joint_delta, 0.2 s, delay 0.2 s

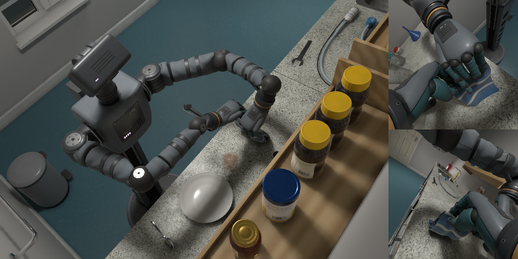R joints 91 -5 -92 86 -119 26 -148, 370 301 1064, 10 47 -88, 19 86 48, 1, tips 15 33 124, 21 49 125, 3 49 127, -13 48 122, -28 88 110. L joints 95 52 -79 69 112 -104 -77, 449 283 1064, -1 23 -97, 21 95 23, 0, tips 16 -35 124, 22 -51 126, 5 -49 126, -12 -47 122, -27 -49 109. Torso joints 751. Camera 866 -317 2136, -45 36 -82, 76 64 -14

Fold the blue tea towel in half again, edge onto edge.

R494575465596500536508499t505536483i498478489m502487492r501495497l500501500 L446504487595530599558500t503463482i497525487m500511494r500500500l500500500
